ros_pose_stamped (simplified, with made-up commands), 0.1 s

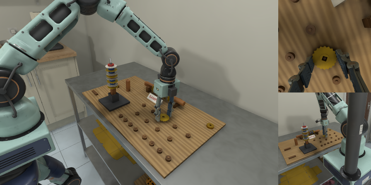R 557 -153 40, 0 0 -100, 99 -16 0, 55. Base. Camera 92 -548 510, 54 68 -50, 79 -62 1
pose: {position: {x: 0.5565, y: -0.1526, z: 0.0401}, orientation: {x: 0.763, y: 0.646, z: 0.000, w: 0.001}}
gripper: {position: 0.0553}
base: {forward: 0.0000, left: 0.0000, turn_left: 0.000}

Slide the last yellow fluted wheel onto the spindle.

gripper: {position: 0.0465}
base: {forward: -0.0001, left: 0.0000, turn_left: 0.000}
